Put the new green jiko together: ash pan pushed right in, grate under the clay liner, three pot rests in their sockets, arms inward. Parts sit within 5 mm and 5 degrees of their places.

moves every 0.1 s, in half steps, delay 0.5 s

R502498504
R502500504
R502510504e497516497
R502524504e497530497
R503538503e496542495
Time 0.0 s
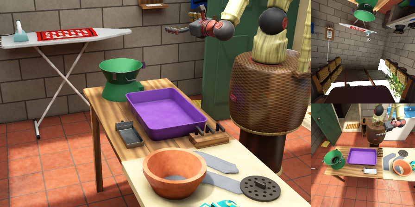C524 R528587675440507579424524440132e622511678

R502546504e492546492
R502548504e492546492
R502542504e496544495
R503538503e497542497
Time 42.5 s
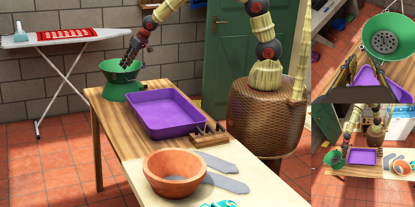C524 R465661747450585517552513585042e580538715

R504502468499496507500
R503500466499496507500
R505498465499496507500
R506498467499496507500
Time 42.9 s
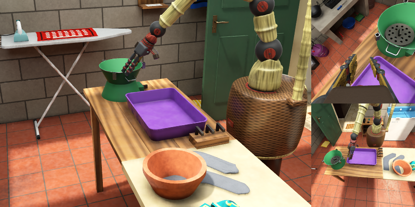C524 R468663730444582511543518588042e583535709

R507502460499494507500
R510506448498492510500
R513506438498490510500
R515506433498490510500
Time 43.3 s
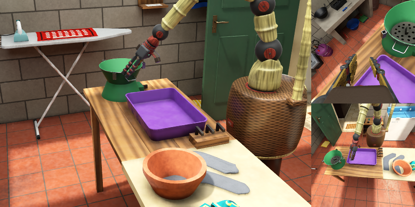C524 R468664723440580508540521589042e584535707

R520508415499490507500
R530512398498488505500
R535512389498486501500
R541514391496484495500
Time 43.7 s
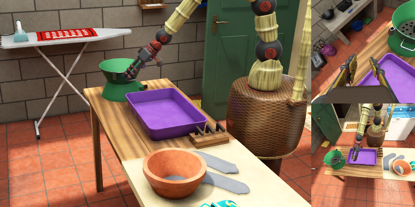C524 R470666713435576505534524591042e585535704

R543516392495484489500
R547518395496486484500
R549516395495486483500
R551516396496484480500
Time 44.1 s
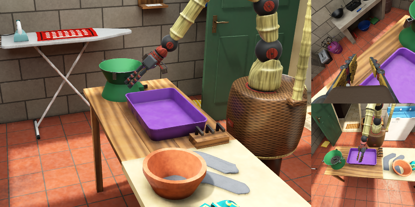C524 R475668693432573499526526593042e587535697

R554514397495484478500
R557516395493484475500
R559518394493482473500e500516470
R557518395489480470500e509530475
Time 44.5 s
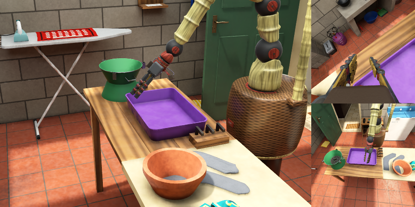C524 R484672671440579490518526595042e589534690

R575516379485476465500e512534471
R567494371483478470500e495518467
R563514393487482471500e478524464
R554516401488482472500e474528463
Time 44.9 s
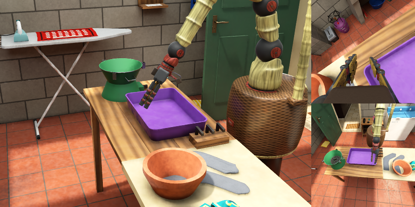C524 R494676652453587485514524596042e587532682

R552514404489482474500e473530462
R551512406488484477500e476530458
R548510414488486481500e477528462
R540508426490488487500
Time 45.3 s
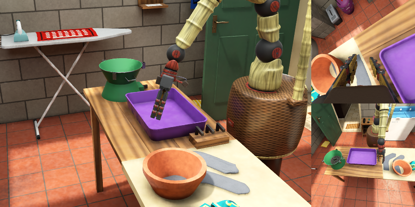C524 R509680628476593472506530595042e588537675

R527504447492490492500
R516502467494494496500
R506500484495498498500
hold
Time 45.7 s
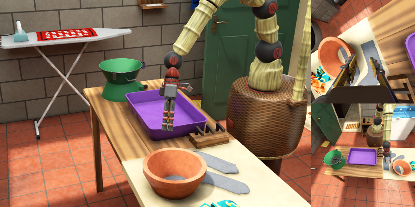C524 R519684607496593464501536593042e585542667

R502496504
hold
hold
hold
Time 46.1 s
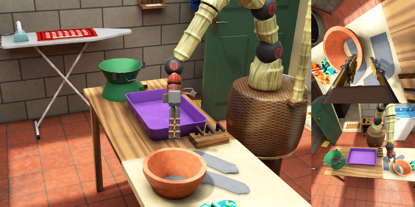C524 R523685598501592461497539592042e584544663

R500498504
R501498506
hold
hold
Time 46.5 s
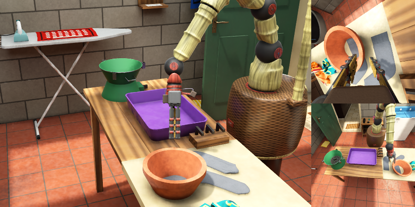C524 R524685598501592460498540592042e584544663

hold
R498510494
R494526485500498500500
R492544475
R491552469
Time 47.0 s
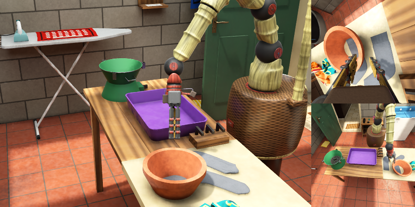C524 R523686599501592460498540592042e584544664

R498554470
R502552475
R502548480
R502550480
R502550480
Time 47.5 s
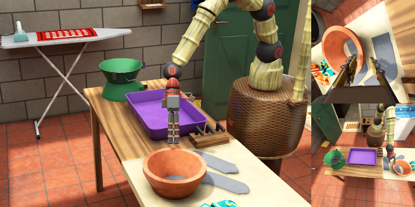C524 R522693595502592461497539592042e579551658

R504550479498500501460
R503540481498500501460
R501530487498500501460
R500516496
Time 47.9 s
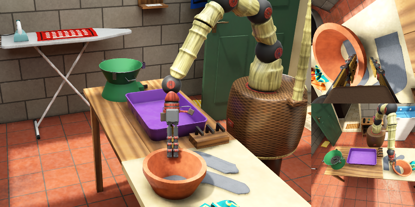C524 R521704589502592461497539592042e574560653

R503500501500500500464
R502480504
R502466506
R499448503
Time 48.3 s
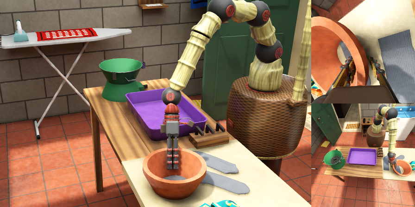C524 R522715584502592460497540592039e572567648

R498436501
R494430496
R497426497
R496444502
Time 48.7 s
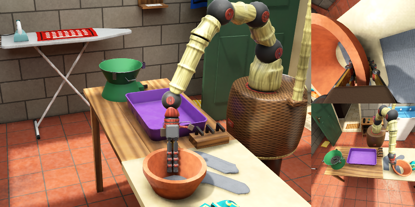C524 R522716584502592461496539592023e572567648

hold
R498486501
hold
R499482498487500501500
